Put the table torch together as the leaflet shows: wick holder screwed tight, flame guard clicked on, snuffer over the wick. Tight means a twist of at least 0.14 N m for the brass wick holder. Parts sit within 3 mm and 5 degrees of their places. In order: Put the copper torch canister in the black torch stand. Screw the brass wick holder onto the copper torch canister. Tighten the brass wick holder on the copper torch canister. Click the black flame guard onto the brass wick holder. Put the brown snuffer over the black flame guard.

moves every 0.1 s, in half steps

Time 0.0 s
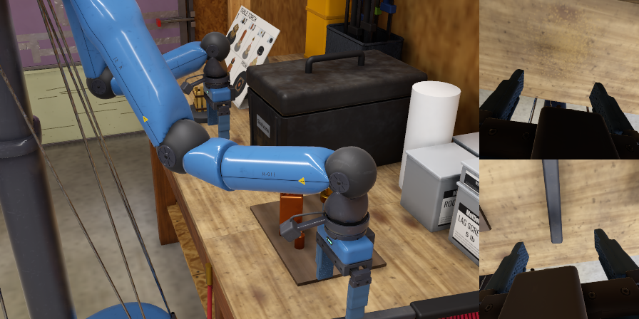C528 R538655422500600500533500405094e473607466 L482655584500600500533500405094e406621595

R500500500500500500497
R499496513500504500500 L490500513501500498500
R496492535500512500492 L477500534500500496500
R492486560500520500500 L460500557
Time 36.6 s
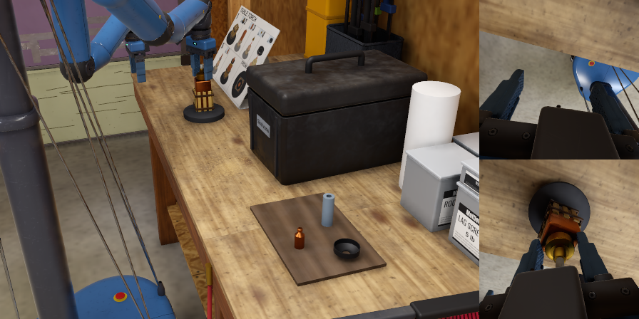C528 R465648677500600500572500430049e442587600 L408655699501600502537501407094e379622627

R498498499500400500500
R498498499500400500500
R500500500500400500500
R500500500501400498500
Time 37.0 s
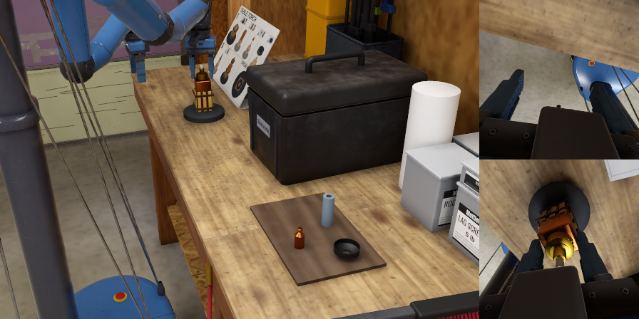C528 R465648677500600500600500510049e442587600 L408655699501600502537501407094e379622627

R500500500501400498500
R500500500498400499500
R500498500498400499500
R500498500500400500500
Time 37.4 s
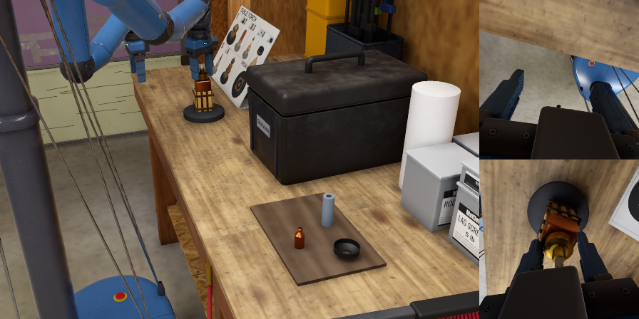C528 R465648677500600500565500576049e442587601 L408655699501600502537501407094e379622627

R499500497500400500500
R501500498500408500500
R500500500500444500500
R500500500500482500500
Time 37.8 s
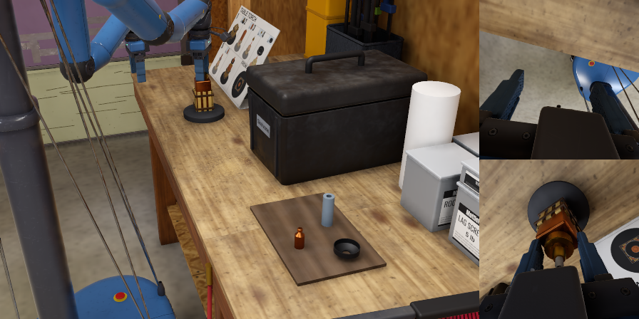C528 R465648677500600500516500599049e442587601 L408655699501600502537501407094e379622627

hold
R500498500500500500460
R500498500500500500460
R500500500500500500460
hold
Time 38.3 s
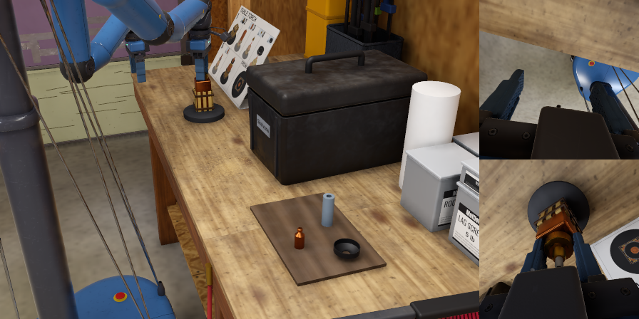C528 R465648677500600500516500599037e442587601 L408655699501600502537501407094e379622627

R500498500500500500461
hold
R500498500500508500500
R500500500500544500500
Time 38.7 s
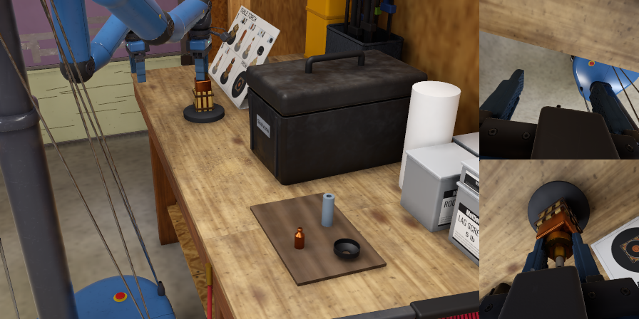C528 R465648677500600499523501597037e442587601 L408655699501600502537501407094e379622627

R500500500502582501500
R500500500503600499500
R500500500500602500500
R499500502500602500500
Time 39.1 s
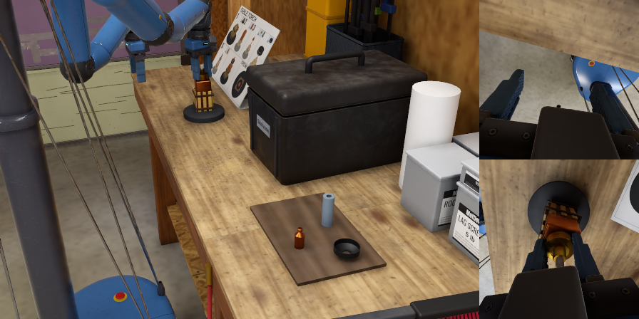C528 R465648677500600500583500556037e442587600 L408655699501600502537501407094e379622627

R499500502500604500500
R500500500500602500500
R500500500500602500500
R500500500500604500500
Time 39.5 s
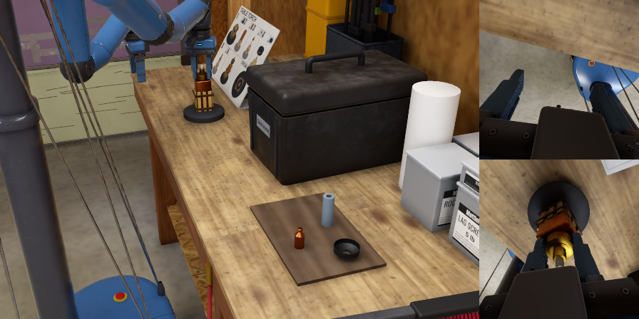C528 R465649677500600500598500480037e442587601 L408655699501600502537501407094e379622627

R500500500500604500500
R500500500500602500500
R500500500500602500500
R500500500500602500500
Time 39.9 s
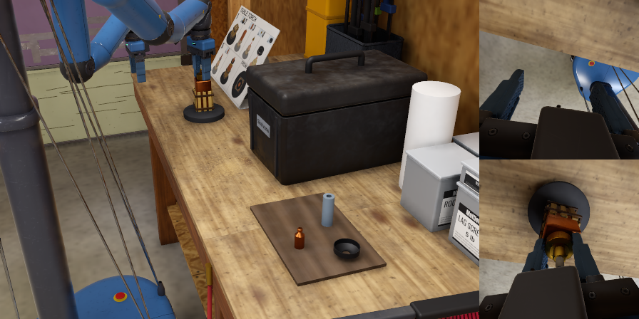C528 R465649677500600500563500422037e442587601 L408655699501600502537501407094e379622627

R500500500500604500500
R500500500500604500500
R500500500500602500500
R500500500500602500500
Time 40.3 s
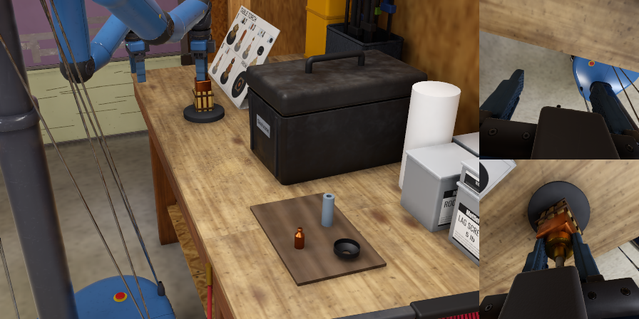C528 R465649677500600500489500401037e442587601 L408655699501600502537501407094e379622627

R500500500500600500500
R500500500500582500500
R500500500500562500500
R500498500501552498500
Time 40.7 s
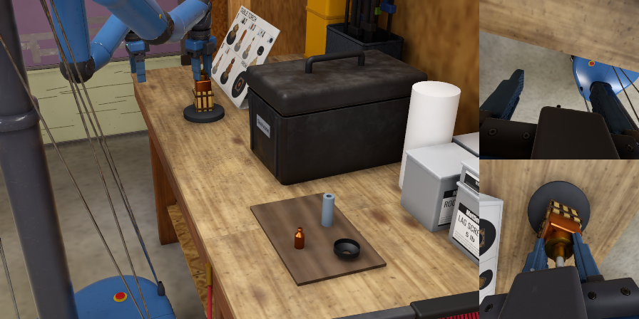C528 R465649677500600500429500430037e442587601 L408655699501600502537501407094e379622627

R500498500501552498500
R500500500500552500500
R500500500500548500500
R500498500502530501500
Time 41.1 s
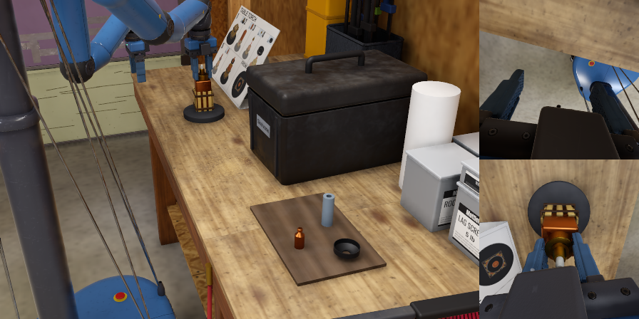C528 R465649677500600500408500460037e442587601 L408655699501600502537501407094e379622627

hold
hold
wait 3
R500496500
hold
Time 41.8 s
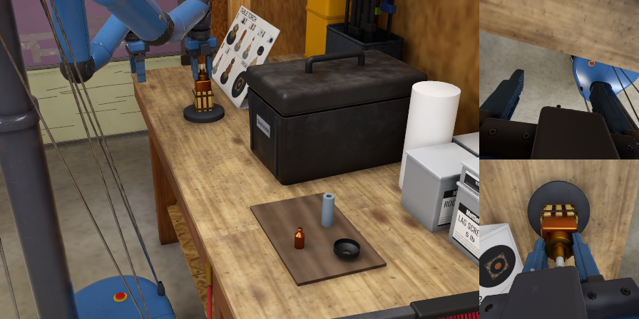C528 R465649677500600500408500461037e442587600 L408655699501600502537501407094e379622627

hold
hold
R498500499500546500500
R498502499500584500512
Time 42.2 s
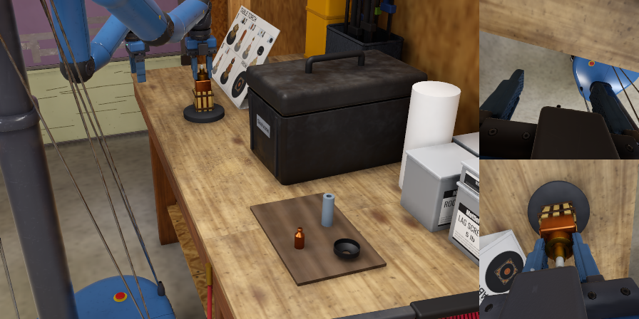C528 R465648677500600500401500484037e442587600 L408655699501600502537501407094e379622627

R500500500500560500500
R500500500
R500500500500504500500
hold
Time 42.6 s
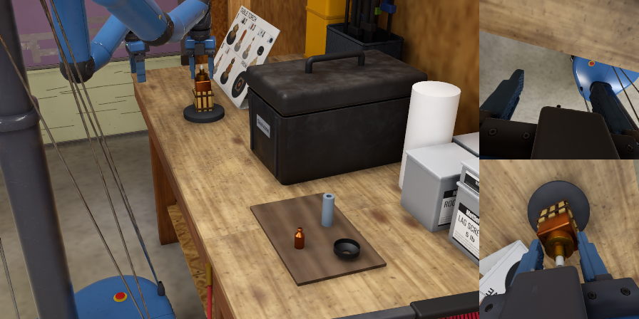C528 R465649677500600500400500501049e442587600 L408655699501600502537501407094e379622627

hold
R498500499500492500500
R498500499500454500500
R500500500500414500500
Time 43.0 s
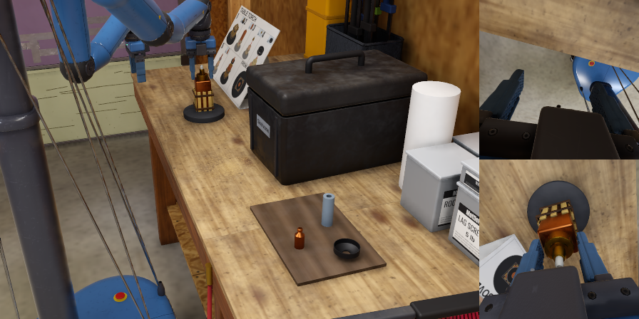C528 R465649677500600500403500477049e442587600 L408655699501600502537501407094e379622627

R500498500500396500500
R500498500500392500500
R500500500500392500500
R500500500500394500500
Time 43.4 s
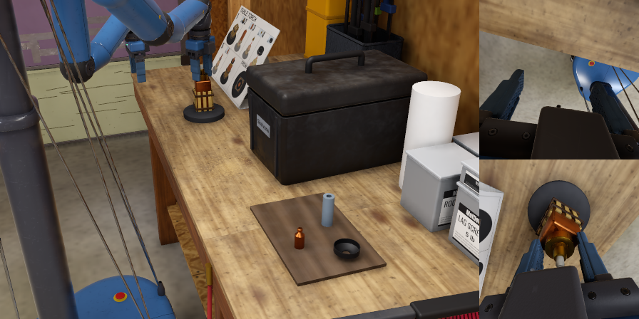C528 R465649677500600500451500413049e442587600 L408655699501600502537501407094e379622627

R500498500500394500500
R501498498500400500500
R501498498500438500500
hold
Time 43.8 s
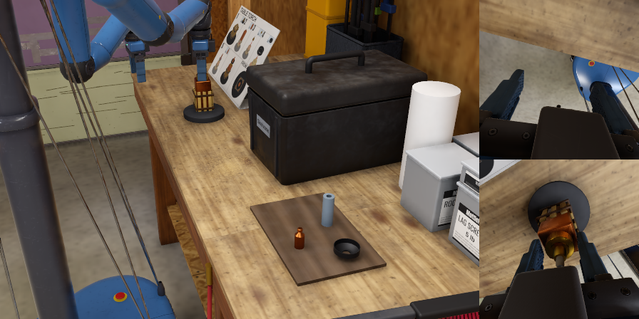C528 R465648677500600500507500400049e442587600 L408655699501600502537501407094e379622627

R500500500500498500500
R500500500500500500460
R500500500500500500460
R498498499500500500460
hold
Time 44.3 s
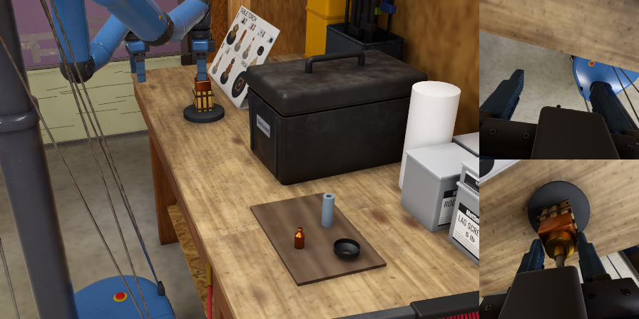C528 R465648677500600500507500400039e442587600 L408655699501600502537501407094e379622627

R500500500500500500460
R500500500500500500490
R500500500500504500490
R500500500500524500490
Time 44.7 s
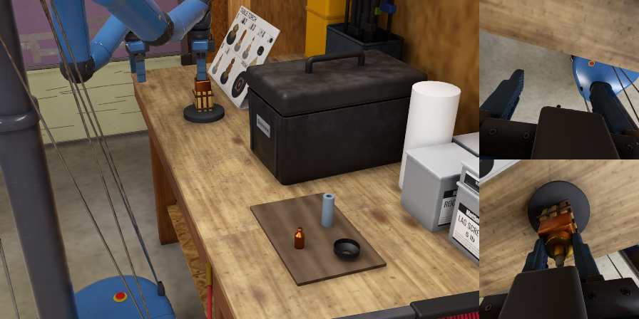C528 R465648677500600500504500400037e442587600 L408655699501600502537501407094e379622627

R500500500500544500500
R500500500500552500500
R500500500500556500500
R500500500500556500500
